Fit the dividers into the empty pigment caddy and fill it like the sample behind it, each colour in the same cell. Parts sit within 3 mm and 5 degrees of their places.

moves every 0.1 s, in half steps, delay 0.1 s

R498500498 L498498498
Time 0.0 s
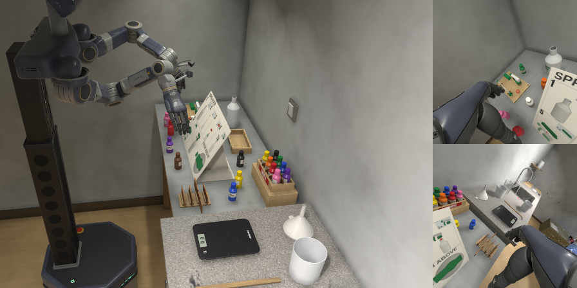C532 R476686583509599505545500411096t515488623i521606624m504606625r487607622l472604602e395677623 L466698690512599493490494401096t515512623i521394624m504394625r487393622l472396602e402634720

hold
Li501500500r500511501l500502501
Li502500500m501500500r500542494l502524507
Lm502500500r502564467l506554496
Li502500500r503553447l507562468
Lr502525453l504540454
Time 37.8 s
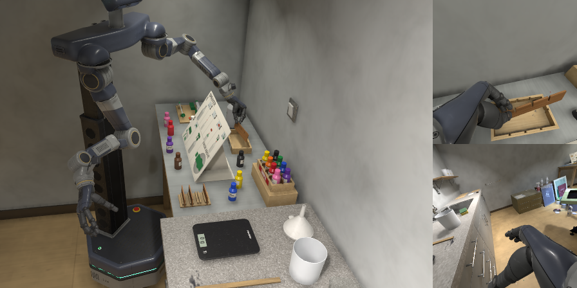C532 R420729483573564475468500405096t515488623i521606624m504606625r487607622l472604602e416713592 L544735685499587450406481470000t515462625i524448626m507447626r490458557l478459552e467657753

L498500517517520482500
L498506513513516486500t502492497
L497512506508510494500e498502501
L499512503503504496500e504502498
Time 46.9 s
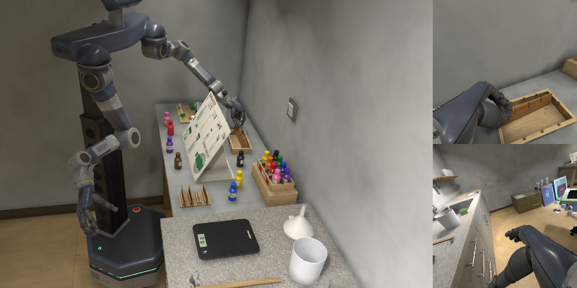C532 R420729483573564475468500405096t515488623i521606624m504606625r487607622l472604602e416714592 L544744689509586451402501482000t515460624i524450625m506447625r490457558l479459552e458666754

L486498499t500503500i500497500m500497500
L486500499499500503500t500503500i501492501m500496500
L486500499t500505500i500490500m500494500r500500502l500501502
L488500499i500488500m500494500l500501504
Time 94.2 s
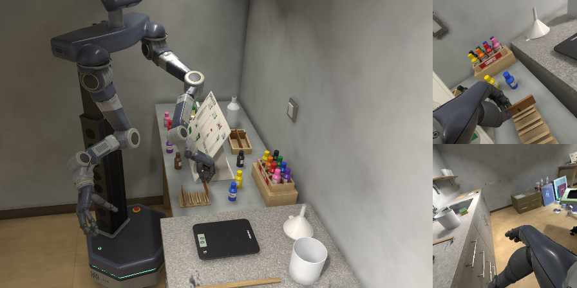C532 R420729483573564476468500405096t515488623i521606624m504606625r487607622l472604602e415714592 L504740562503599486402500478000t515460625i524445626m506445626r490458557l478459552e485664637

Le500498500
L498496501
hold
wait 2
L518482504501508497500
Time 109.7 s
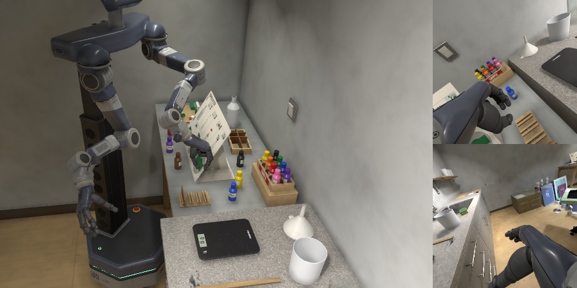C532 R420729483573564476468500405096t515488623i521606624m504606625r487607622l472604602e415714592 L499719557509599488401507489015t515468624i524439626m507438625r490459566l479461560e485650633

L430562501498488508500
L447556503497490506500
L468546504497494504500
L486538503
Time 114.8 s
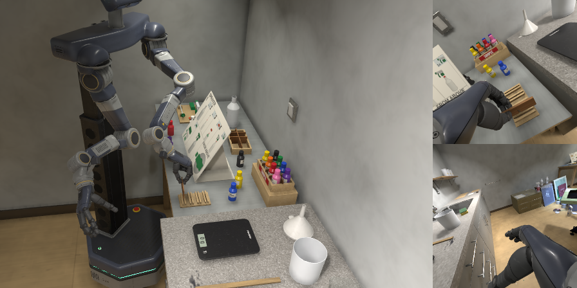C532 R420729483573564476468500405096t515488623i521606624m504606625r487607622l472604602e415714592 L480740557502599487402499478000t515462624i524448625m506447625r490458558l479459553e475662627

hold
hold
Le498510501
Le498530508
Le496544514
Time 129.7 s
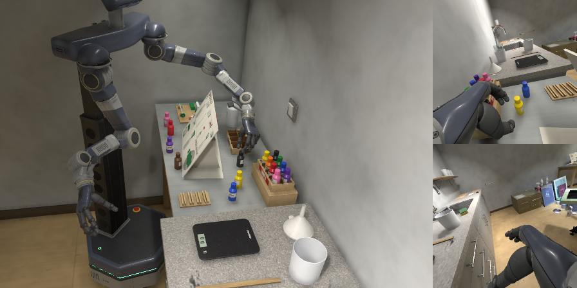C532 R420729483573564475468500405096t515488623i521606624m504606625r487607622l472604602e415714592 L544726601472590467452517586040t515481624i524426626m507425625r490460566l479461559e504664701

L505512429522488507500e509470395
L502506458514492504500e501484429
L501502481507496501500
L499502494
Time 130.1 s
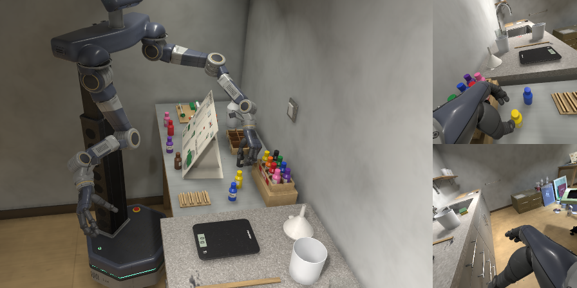C532 R420729483573564476468500405096t515488623i521606624m504606625r487607622l472604602e415714592 L544729584469592478443501582040t515481624i524426626m507425625r490460566l479461559e507657681

hold
L498500501
hold
hold
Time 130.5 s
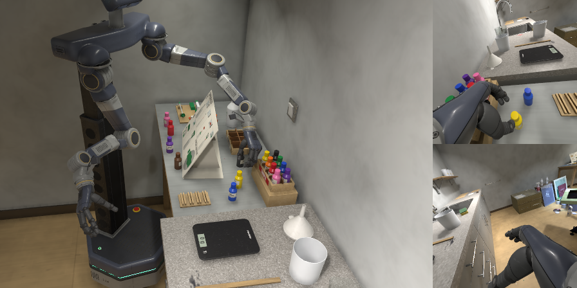C532 R420729483573564475468500405096t515488623i521606624m504606625r487607622l472604602e415714592 L545730583469593479443500582040t515481624i524426626m507425625r490460566l479461559e507656678

hold
hold
hold
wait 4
L494516501t500498500i500501500
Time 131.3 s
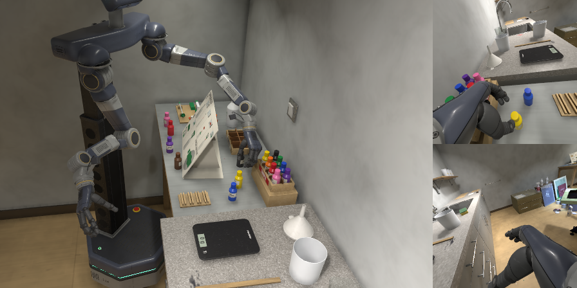C532 R420729483573564476468500405096t515488623i521606624m504606625r487607622l472604602e415714592 L545730583469593479443500582040t515481624i524426626m507425625r490460566l479461559e507657678

L490536498t500494500i499503500m500502500r500500499l500500499
L489546497t500497500i500504500m500503500r500500501l500500501
L491546496498498501500t500497500i500502500m500502500r501500500l500499500
L491540496t501492499i500505499m499504499r500500498l500499499
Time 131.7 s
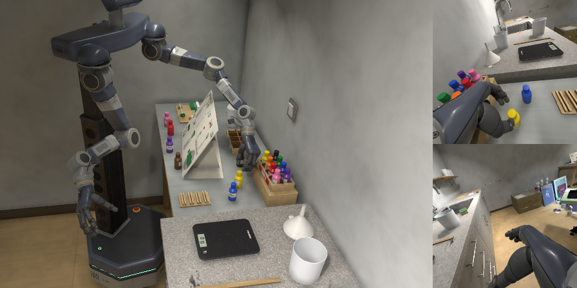C532 R420729483573564476468500405096t515488623i521606624m504606625r487607622l472604602e415714592 L543736583469593479443500582034t515477624i523428626m507427625r490460565l479461559e506661677

L492530498t500499500i500501500m500501500r499500500l501500500
L496514500t500495499i500504499m500503499r500500499l500500499
L496504502t499504501i500498501m500500501r500500501l500501501
Li500498500
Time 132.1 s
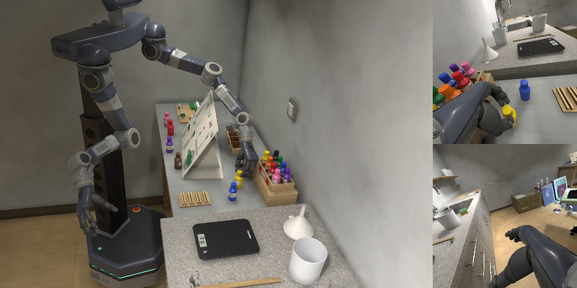C532 R420729483573564476468500405096t515488623i521606624m504606625r487607622l472604602e415714592 L542743582469592478442500582028t515473624i524431625m506429625r490460565l479461559e504667674

Lt500499501i500503501m500502501r500500501
Lt500495500i500505500m500505500
Lt500494500m500505500
Lt500494500i500507500m500505500
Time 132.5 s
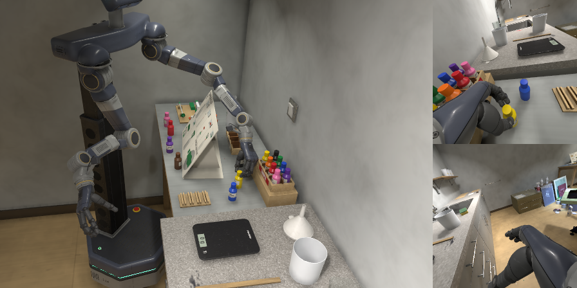C532 R420729483573564476468500405096t515488623i521606624m504606625r487607622l472604602e415714592 L542743582469593478442500582025t515473625i524433626m506432625r490460566l478461560e504667674

Li500506500m500505500
Lt500500499i500506500m500505500
Lt500500499i500500499m500506500
Lt501493498i499504498m500501499
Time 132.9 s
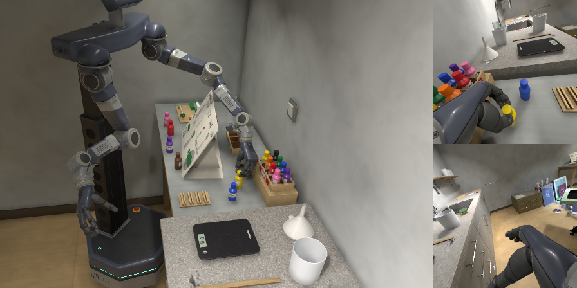C532 R420729483573564476468500405096t515488623i521606624m504606625r487607622l472604602e415714592 L542743582469593478442500582018t515470625i524438626m506437626r490460566l478461560e504667674

Lt501486497i499506498m500502498r500499498l501499498
Lt502482495i499508498m500503497r500500497
Lt501487497i499507499m500504498l501499497
Lr500500497
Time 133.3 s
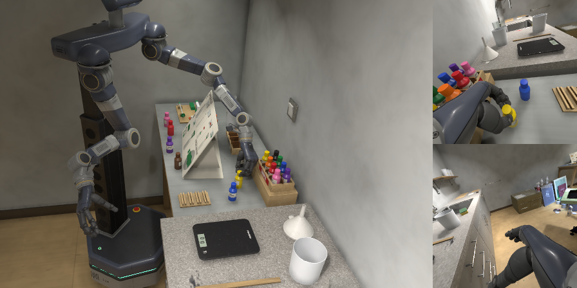C532 R420729483573564476468500405096t515488623i521606624m504606625r487607622l472604602e415714592 L542743582469593478442500582016t514469624i524439626m506437625r490459564l479461558e504667674

Li498508498m499505498r500500497l500500498
Lt502488497r500500497l500500498
Lr500500497l500500498
L498494501t503487496m500506498l500499498
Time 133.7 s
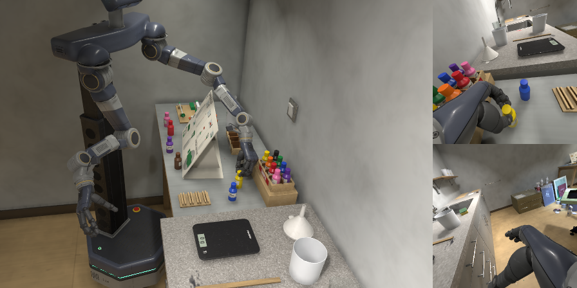C532 R420729483573564476468500405096t515488623i521606624m504606625r487607622l472604602e415714592 L542743582469593478442500582016t514469624i524439626m506437625r490460561l479460556e504667674

L496480502r500499497l500499498
L497462506t503486496l500499498e511468512
L494454526500502500500i498509497l500499498
L490456549501506502500t502485496r499499498l500499498
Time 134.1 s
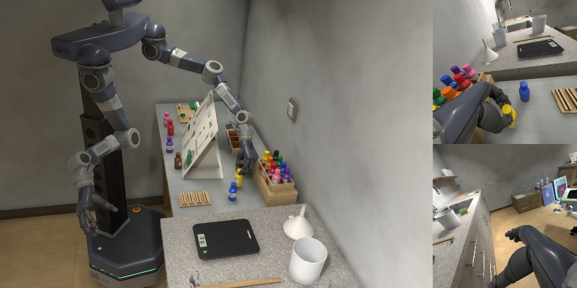C532 R420729483573564476468500405096t515488623i521606624m504606625r487607622l472604602e415714592 L542740582469593478442500582015t515469624i524439626m506438625r490459558l478459553e505663676

L481462574502508504500i498510497
L478464594500510504500e504472593
L479470604499510503500r500498499e497480597
L483476607499508503500t503484495e487486598
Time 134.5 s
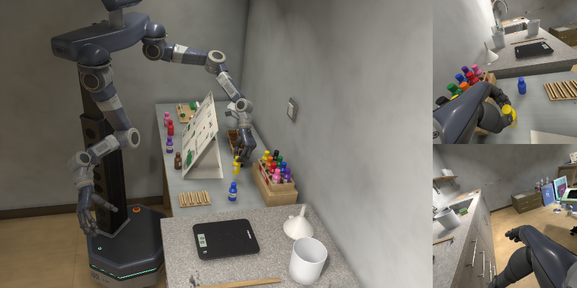C532 R420729483573564476468500405096t515488623i521606624m504606625r487607622l472604602e415713592 L539731596467592481447499585015t514469625i524439626m506438625r490458556l478458551e507656693

L487482607501508502500e480492590
L490486608500506500500e473494589
L492488608501506497500e467498586
L495490609e463500579
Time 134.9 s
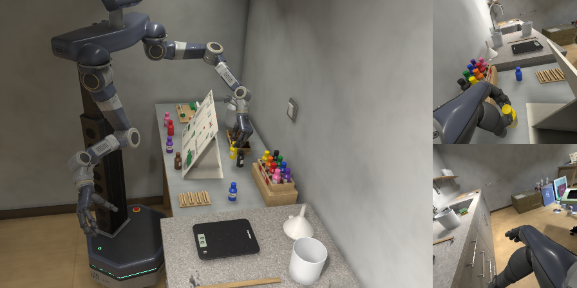C532 R420729483573564476468500405096t515488623i521606624m504606625r487607622l472604602e415714592 L536728617465592482451498587015t514468625i524439626m506438625r490457556l478458551e503653714

L497490608500504500500e461500571
L499492607499504498500e458502566
L500492609e453502564
L500492609501502497500e452504558
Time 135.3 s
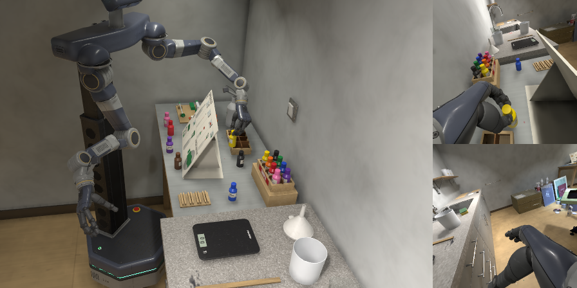C532 R420729483573564476468500405096t515488623i521606624m504606625r487607622l472604602e415714592 L536725643467593483453500588015t515468625i524439626m506438625r490457556l478458551e494653731

L501492608e454502550
L503494607499504498500e456502542
L505494606e462504534
Re508496498 L506496601e467508527
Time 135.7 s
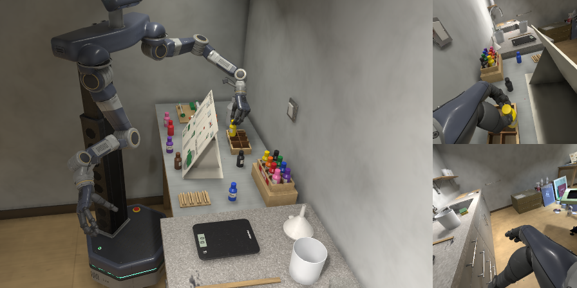C532 R420729483573564475468500405096t515488623i521606624m504606625r487607622l472604602e415714592 L536724667468593483455501589015t515468625i524439626m506438625r490457556l478458551e483653743

L505502586500502500500e479506516
L503510564
L501516536
L499520512500500500500
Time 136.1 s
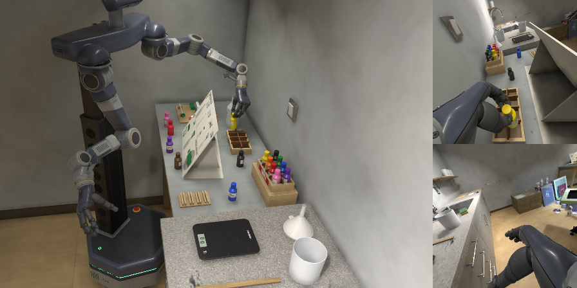C532 R420729483573564475468500405096t515488623i521606624m504606625r487607622l472604602e416714592 L538725686469593483456502590015t515468625i524439626m506438625r490457556l478458551e477655747

L497516499
L497508499
hold
L497500499
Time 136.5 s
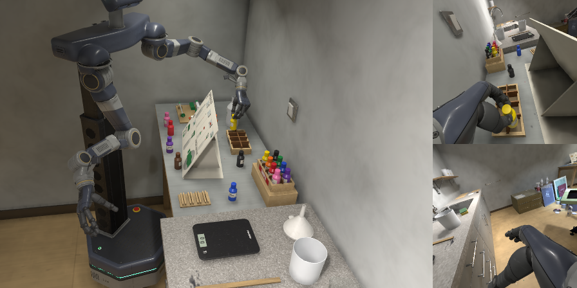C532 R420729483573564475468500405096t515488623i521606624m504606625r487607622l472604602e416714592 L538729688468593483456502590015t515468625i524439626m506438625r490457556l478458551e477658747

hold
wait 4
L496498497
hold
hold
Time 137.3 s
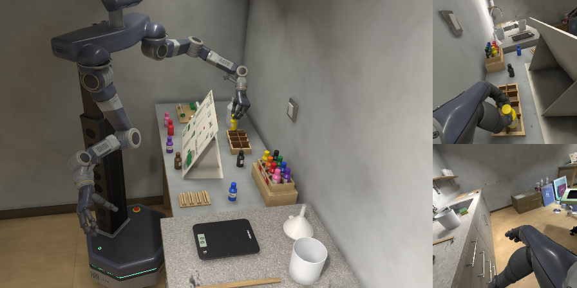C532 R420729483573564475468500405096t515488623i521606624m504606625r487607622l472604602e416714592 L538729688468593483456502590015t515468625i524439626m506438625r490457556l478458551e477658747

hold
L496502502498500501500
L495508503497500504500
L496516502
L497524499
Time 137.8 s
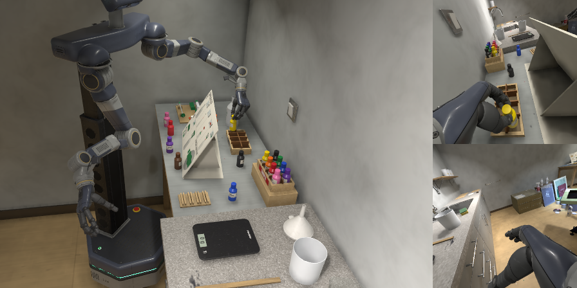C532 R420729483573564475468500405096t515488623i521606624m504606625r487607622l472604602e416714592 L538730688467593482456502590015t515468625i524439626m506438625r490457556l478458551e477659747

L497538499
L497546499e506524486
L497540499e509516486
L497528499t502489497i499508497m500504498
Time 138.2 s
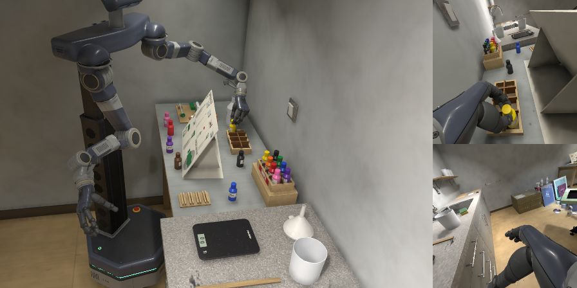C532 R420729483573564475468500405096t515488623i521606624m504606625r487607622l472604602e416714592 L538738688467592481456502590015t515468625i524439626m506438625r490457556l478458551e478664744

L497514499t501496499i500503499m500502499
L498502501t500501500i500499500m500499500
Lt500502500i499498500m500498500
Lt500503500i499496500m500496500
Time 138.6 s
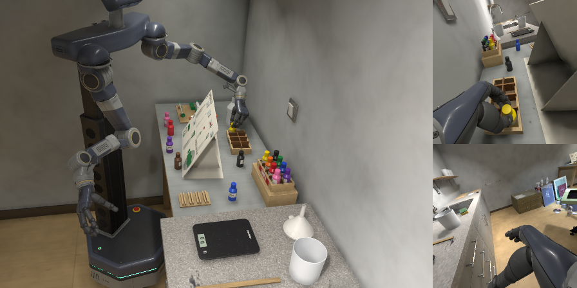C532 R420729483573564475468500405096t515488623i521606624m504606625r487607622l472604602e416713592 L538742688467593482456502590017t515470625i524438626m506437625r490457556l478458551e479665743

Lt500504500i499496500m500496500
Lt500507500i500491499m500492500r500502504l501502502
Lt500505500i500494499m500496500l500501503
Lr500502507l501502506
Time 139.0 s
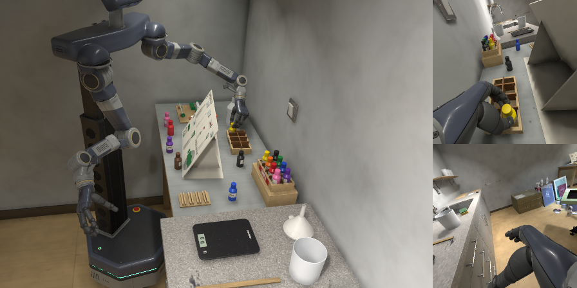C532 R420729483573564475468500405096t515488623i521606624m504606625r487607622l472604602e416713592 L538742688467593482456502590026t514474625i523433626m506432625r490457556l478459551e479665743

Lr500500504
Li500501500r500500503l500501502
Lr500500502l500500502
Lr500500502
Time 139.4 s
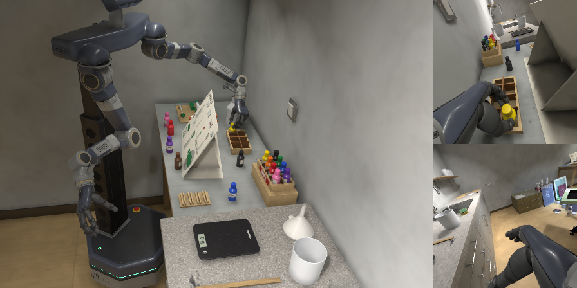C532 R420729483573564475468500405096t515488623i521606624m504606625r487607622l472604602e416713592 L537742688467593482456502590032t514477625i523430625m506430625r490459563l478461557e479665743

Lr500500502
Lr500500502l500500502
L497496499
L497476499r500501501
L499456498498500501500t501504500i500496500m500496500l501500500
L501448488495500503500
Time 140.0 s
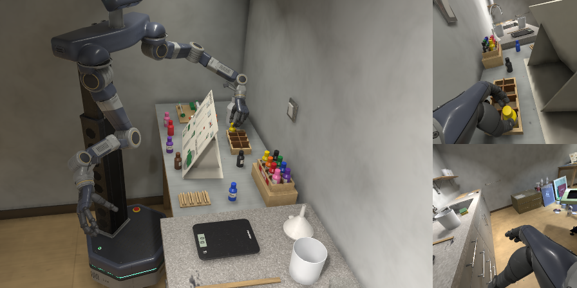C532 R420729483573564475468500405096t515488623i521606624m504606625r487607622l472604602e416713592 L538739688467593482456502590032t514477625i523430625m506430625r490459566l478461560e478664744

L500452470492500506500
L506460443484500513500e531496477
L510472417478502519500e544514456
L518486402476502519500e549532440
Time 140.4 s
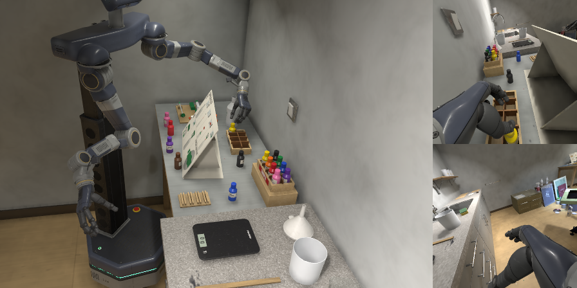C532 R420729483573564475468500405096t515488623i521606624m504606625r487607622l472604602e416713592 L539729679460588473456507589040t515481625i523426625m506426625r490460566l479461559e481662743

L522498397477500517500e544550429
L528510401482498512500
L532518403489494506500
L533518401500490500500e530526429
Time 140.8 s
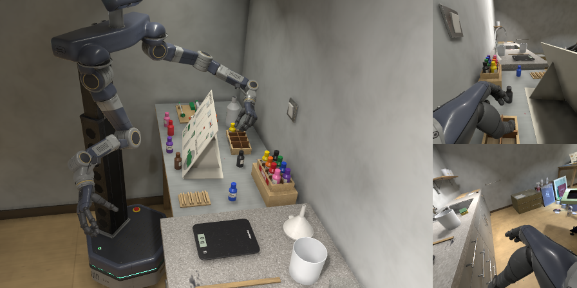C532 R420729483572564475468500405096t515488623i521606624m504606625r487607622l472604602e416713592 L544730656451578461454515588040t515481625i523426625m506426625r490460566l479461559e491670728

L528510399510488497500e526510443
L519500399519484497500e527486458
L511492406524484498500e527468465
L504490432521486498500e524468473
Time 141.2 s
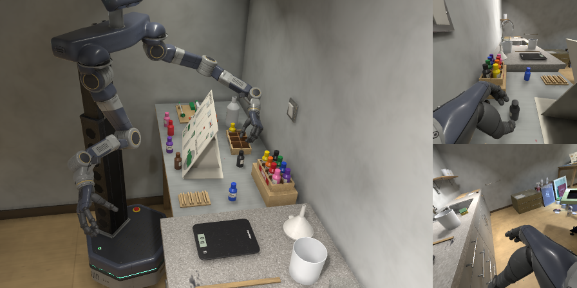C532 R420729483573564475468500405096t515488623i521606624m504606625r487607622l472604602e416713592 L550732634455581464446507584040t515481625i523426625m506426625r490460566l479461559e497672715

L501492459514490497500e519476481
L499496480506494499500
L500498491
L499498498
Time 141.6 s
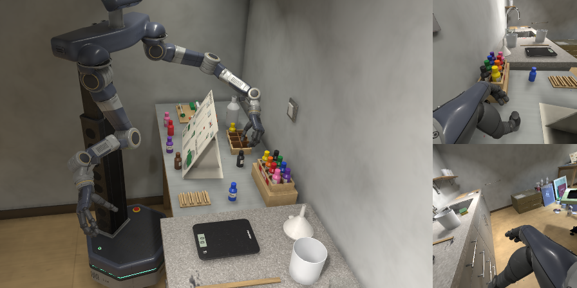C532 R420729483573564475468500405096t515488623i521606624m504606625r487607622l472604602e416713592 L551731626457585469441500581040t515481625i523426625m506426625r490460566l479461559e501667711

hold
L497498499
hold
hold
hold
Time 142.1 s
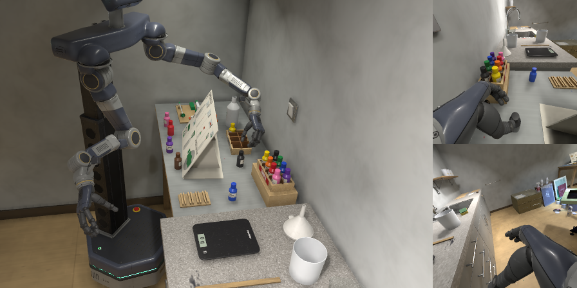C532 R420729483573564475468500405096t515488623i521606624m504606625r487607622l472604602e416713592 L551731626457585468441500581040t515481625i523426625m506426625r490460566l479461559e501667710

hold
hold
L497498504
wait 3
L492512498504506495500t500496500
L486526491508510489500t500491499i500503500m500503500r500500499l500500499
